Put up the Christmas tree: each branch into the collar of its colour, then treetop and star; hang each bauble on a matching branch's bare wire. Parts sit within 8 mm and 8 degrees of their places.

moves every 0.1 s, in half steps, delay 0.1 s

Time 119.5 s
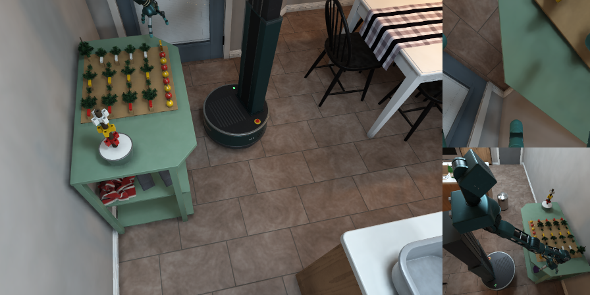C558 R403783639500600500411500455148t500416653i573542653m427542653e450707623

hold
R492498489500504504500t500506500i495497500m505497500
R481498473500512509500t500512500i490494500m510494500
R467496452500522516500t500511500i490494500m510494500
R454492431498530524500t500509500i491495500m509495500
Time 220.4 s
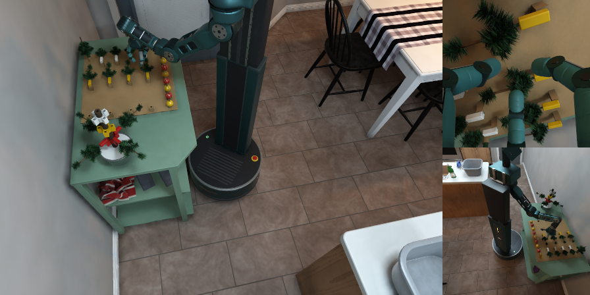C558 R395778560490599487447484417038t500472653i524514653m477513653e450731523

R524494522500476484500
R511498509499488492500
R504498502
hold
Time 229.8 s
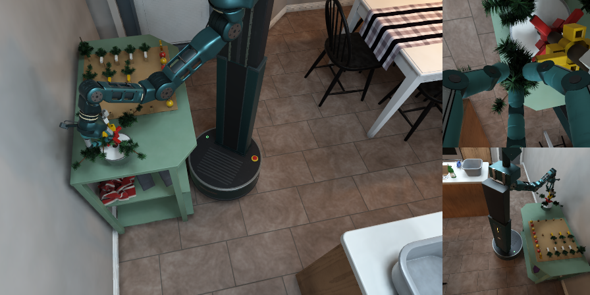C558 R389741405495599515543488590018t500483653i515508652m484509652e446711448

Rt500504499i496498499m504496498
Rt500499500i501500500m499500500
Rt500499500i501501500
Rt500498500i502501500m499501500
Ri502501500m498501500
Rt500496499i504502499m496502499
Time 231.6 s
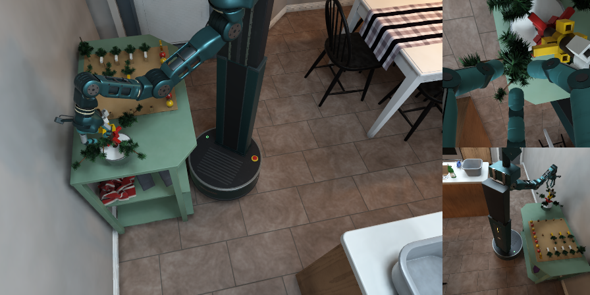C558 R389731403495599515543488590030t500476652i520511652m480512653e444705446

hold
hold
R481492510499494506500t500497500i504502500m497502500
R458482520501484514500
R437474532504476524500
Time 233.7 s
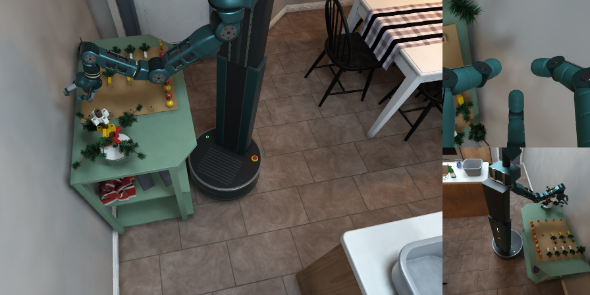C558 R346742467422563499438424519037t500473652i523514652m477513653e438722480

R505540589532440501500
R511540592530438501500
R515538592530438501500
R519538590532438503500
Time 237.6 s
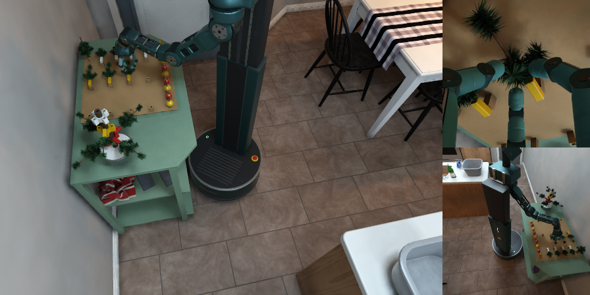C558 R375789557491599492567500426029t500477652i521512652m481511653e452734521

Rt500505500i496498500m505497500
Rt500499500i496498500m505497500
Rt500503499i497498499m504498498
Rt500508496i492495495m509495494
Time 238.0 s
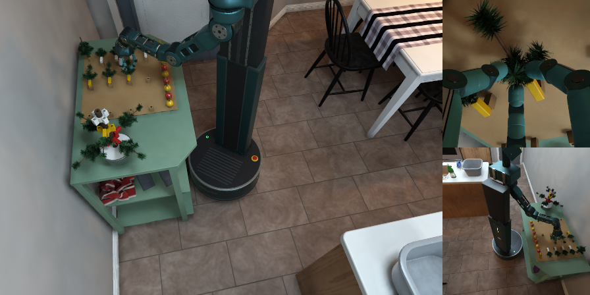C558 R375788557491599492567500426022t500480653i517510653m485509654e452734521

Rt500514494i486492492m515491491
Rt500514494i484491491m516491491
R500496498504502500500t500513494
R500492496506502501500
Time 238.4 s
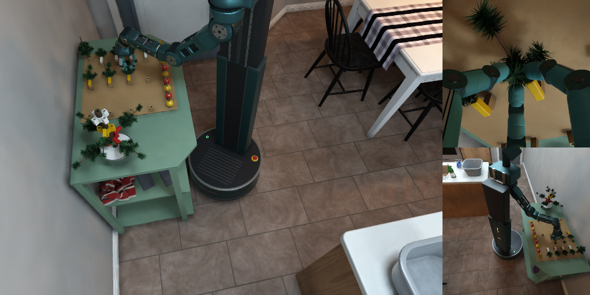C558 R375788557490599492567500425019t500482652i516509652m486508652e452734521

R502492496508500501500
R502490496506500501500
R500484498504500500500
R500478500
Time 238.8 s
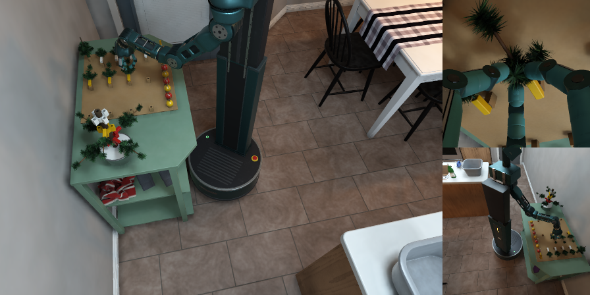C558 R375786556490599497566504425018t500482652i516510652m486508652e453736519

R500474500
R500470500
R500468500
R500470500
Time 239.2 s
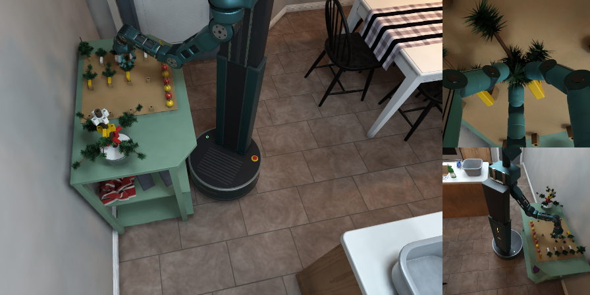C558 R375781556490599497566505425018t500482652i516510652m487508652e453736519

R500482500
hold
hold
R493498489493510507500i485490491m514492492
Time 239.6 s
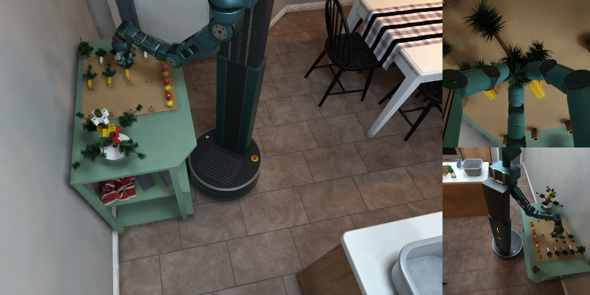C558 R375777556490599497566505425018t500482652i516510652m487508652e452735519

R484494478482520516500i485490491
R477492466472530521500i485490491
R474488455463538527500t500511495i487491493m511493494
R471486449459542528500t500509496i490492494m509495495
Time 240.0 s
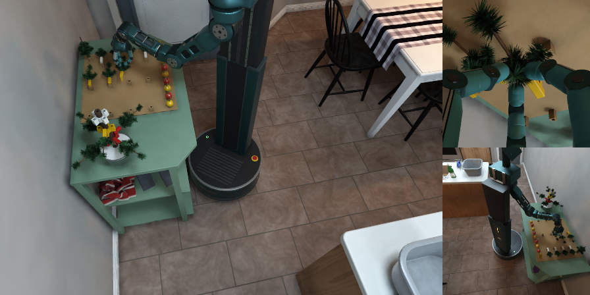C558 R371776550476596485552500414018t500482652i516509652m487508652e453736518

R471486449455544526500i490492494
R471484447452544523500i490492494
R471484445452542521500i490492494
R474484441452544517500i490492494
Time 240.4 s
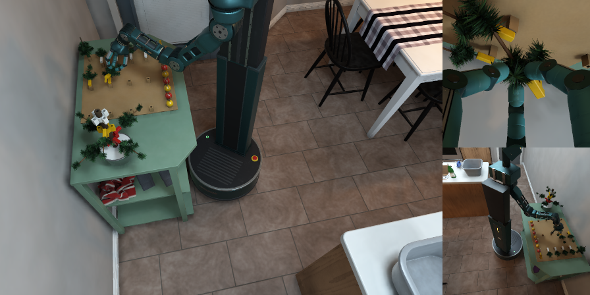C558 R364772538450580467524475406019t500482652i517510652m486508652e455739517

R474482441450544513500i490492494
R476484439449544509500i490492494
R476486439449544507500i490492494
R476486439449546505500i490492494
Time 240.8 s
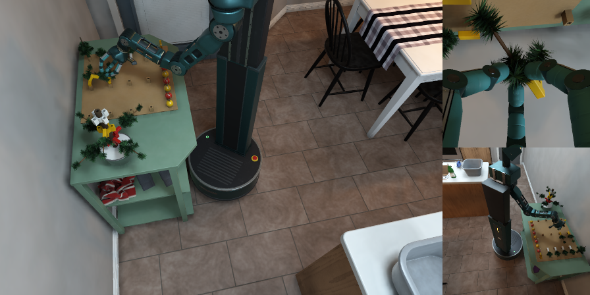C558 R358768525431560460497443418019t500482652i517510652m486508652e457741513

R476484441449546503500i490491494
R476484441450546499500i490491494
R476484441450546497500i490491495
R476480439450546495500i490491495
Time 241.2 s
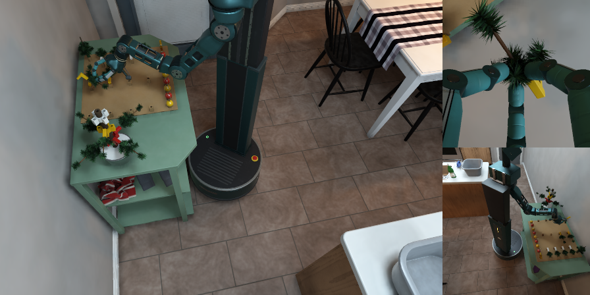C558 R352765512417545467474417450019t500482652i517510652m486508652e457742508

R476478439450548493500i490491495
R476476439451548489500t500510495i488490493m511494494
R478476440453546487500t500512495i486489492m512493494
R480474438453548485500t500513494i485488491m514492493
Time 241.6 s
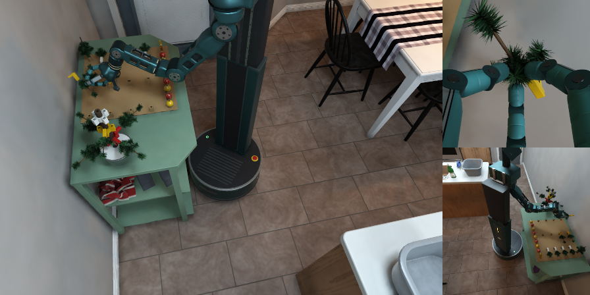C558 R346760499411541483459409496018t500482652i517510652m486508652e454741502

R484476436453548483500i485488491
R486474432456548482500i485488491m514492492
R491474431458550480500i485488491
R497472429458550480500i485488491
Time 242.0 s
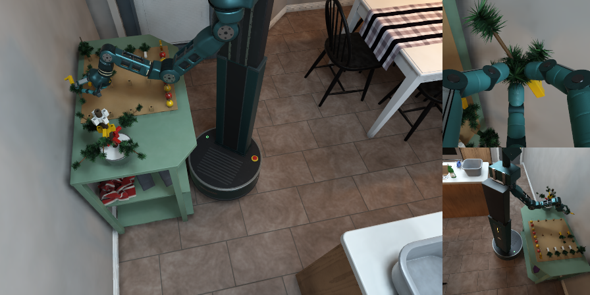C558 R343754485413550500454421541018t500482652i516509652m487508652e447736494

R501472428460550478500i485488491
R505472428460550476500i485488491
R507470426460552476500i485488491
R511470427464552476500t501513494i486488491
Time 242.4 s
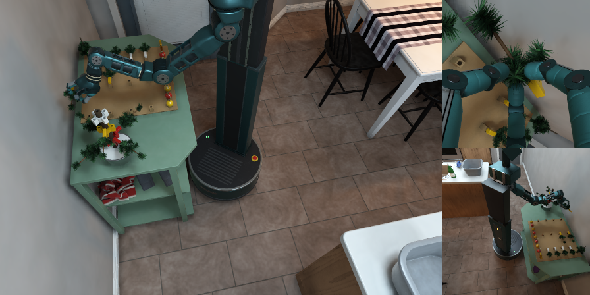C558 R344749469426566514466447578018t500482652i516509652m487508652e441728485

R515470427464552474500t501513494i486488491
R519472429464554474500t501513494i486488491
R523472432466554475500t501513494i486487491
R525472432466552475500t501513494i486487491
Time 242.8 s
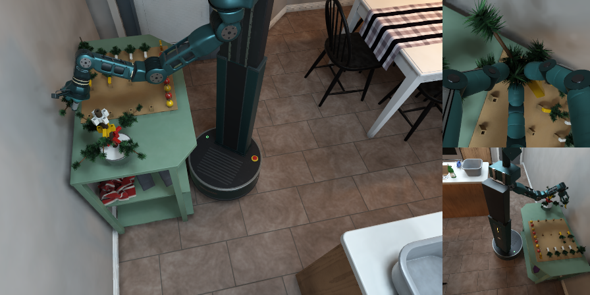C558 R348743453448583519495474596018t500482652i516509652m487508652e436718476

R526472434466554473500t501513494i486487491
R526474438466554473500t501513494i486487491m513492493
R526474440468554473500t501513494i486487491
R528476444469554471500t501513494i486487491
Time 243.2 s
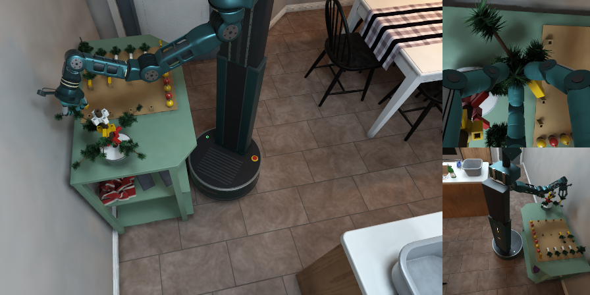C558 R354737439473595513531496595018t500482652i516509652m487508652e433708469

R527478446469552471500t501513494i486487491
R525482454471550471500t501513494i486487491
R522486460473546471500t501513494i486487491
R517490471480536478500t501513494i486487491
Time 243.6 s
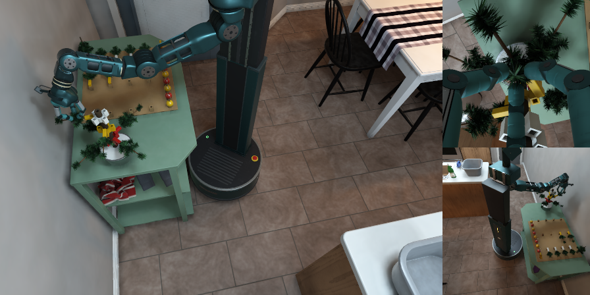C558 R360733427497600497565504576018t500482652i516509652m487508652e431700465

R510492481487524487500t501511495i488488492m510494495
R505496490493512493500t501510495i490490493m507496496
R502500496i490490493
Ri490490493
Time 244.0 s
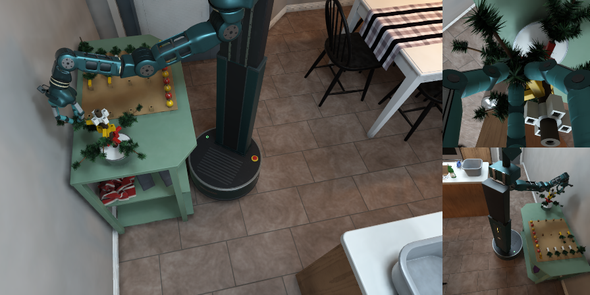C558 R362732423505599488576504564018t500482652i516510652m486508652e431697465

Rt501510496i490490494
Rt501510496i490490494
R500504502500500498500t501510496i490490494
R500510502500502496500t501510495i490490494
R500512500500502496500t501510495i490490494
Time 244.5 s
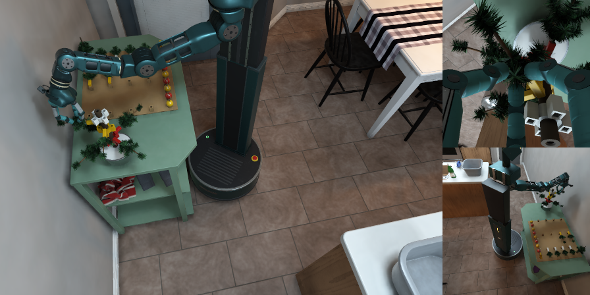C558 R362732424506599488576503565019t500482652i516510652m486508652e430697465

R500514500t501510495i490490494
R500518500500500498500i490489494
R500522500t501510496i490489494
R498522500500500498500t501510496i490489494
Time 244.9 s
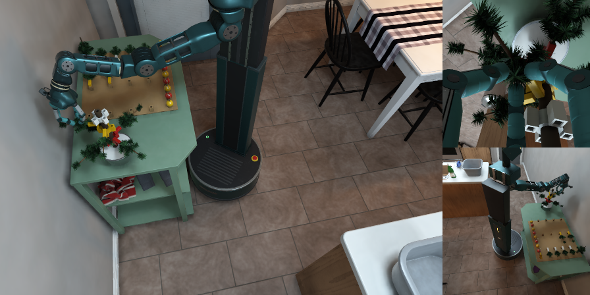C558 R362736424508599488577501564019t500482652i517510652m486508652e430697465

R498522500500500496500t501510496i489489494
R498512500i490489494
R500504500t501510495i490489493
Rt501510495i490489493
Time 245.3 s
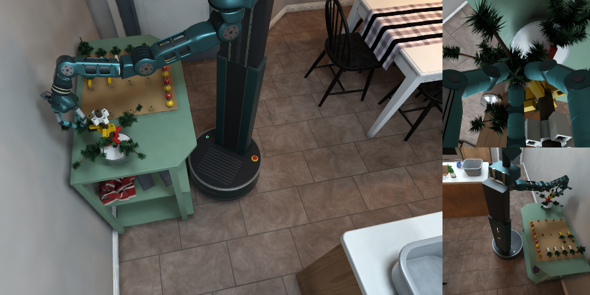C558 R362740424510599488577500564019t500482652i517510652m486508652e430696465

Rt501510495i490489493
Rt501508497i492492496m505497498
Rt500503499i497497499m502499499
Rt500499500i501500500m499500500
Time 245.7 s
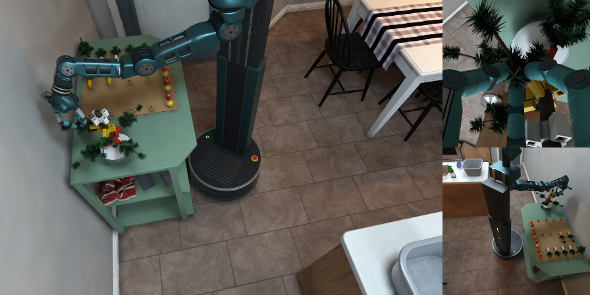C558 R362740424510599488577500564019t500482652i517510652m486508652e430696465

Rt500499500m499501500
Rt500498500i501501500m498501500
Rt500498500i502501500m498501500
Rt500496500i503502500m497502500
hold
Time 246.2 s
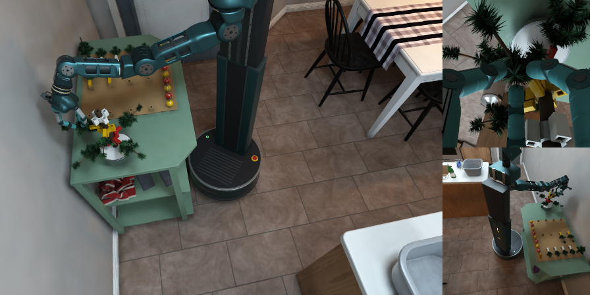C558 R362740424510599488577500564024t500479653i519511652m484509652e430696465

Ri501500500m496502500
hold
R500498500
R500488502
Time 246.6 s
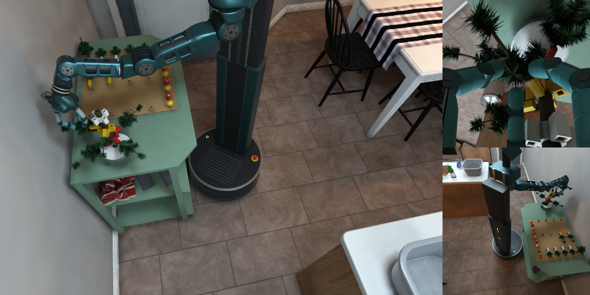C558 R362740424510599488577500564030t500476653i521512652m480511652e430696465

R498478502i501500500
R496468504
R497464506
R498466504
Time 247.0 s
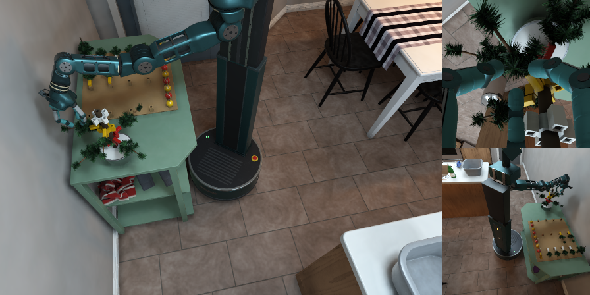C558 R361736424510599488577500564031t500476653i521512652m479512652e429693465

R498474504
R498486502
R500496500
hold
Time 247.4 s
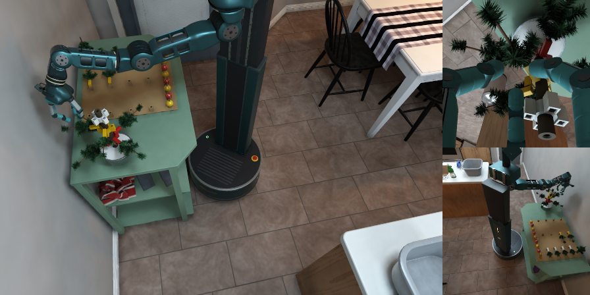C558 R361730425510599488577500564031t500476653i521512652m479512652e428690465

hold
R511500485500494500500t500497500i502501500m498501500
R525498466500488500500m497502500
R541496446500482502500t500497500i502501500
R553494433498476502500
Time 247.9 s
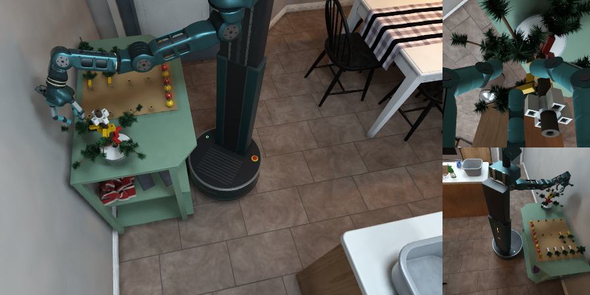C558 R363730421511599488574500567035t500474653i522513652m478513652e429691463

R563494428498472502500
R569494428500472502500
R573496433500472500500
R576494437500472500500
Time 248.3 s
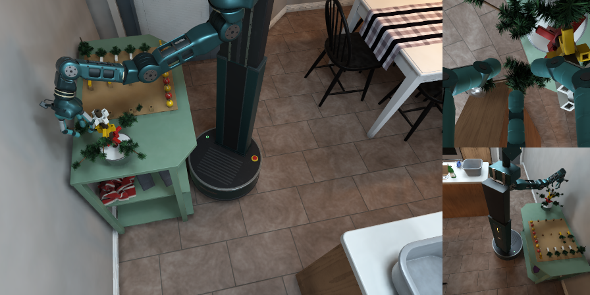C558 R377729406511599490560502580038t500472653i523513652m476514652e435697455

R578496441500470502500
R582496444500470504500
R585496448500470502500
R587496450500470502500
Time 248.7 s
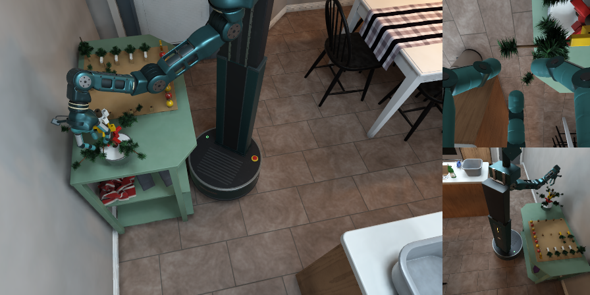C558 R394728393511599492540503592038t500472653i523513652m476514652e442703447

R589496456500468504500
R590496463500468504500
R587498468500470502500
R579500474500472502500
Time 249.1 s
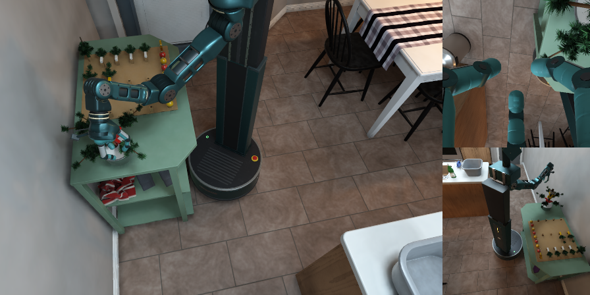C558 R413727383509599495517504598038t500472653i523513652m476514652e450709441

R560498482500480502500
R539498490500486502500
R518498496
hold
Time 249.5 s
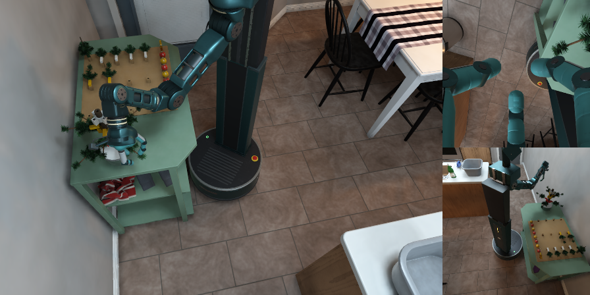C558 R427727379508600496501504600038t500472653i523513652m476514652e456712437

hold
hold
B498500498
R500500500 B491500493
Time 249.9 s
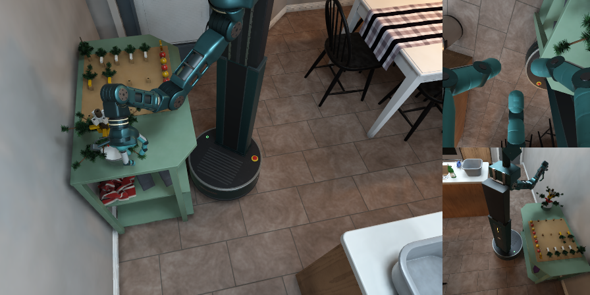C558 R427727379508600496500504600038t500472653i523513652m476514652e457712437

B481500485
B470501477
R501494510 B461501470
B453501465
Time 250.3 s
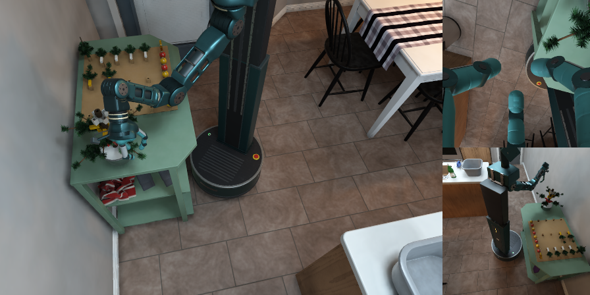C558 R425728388508600496504504600038t500472653i523513652m476514652e457712446

B447502460
B441503454
R502500502 B437503452
R502498504 B433503451
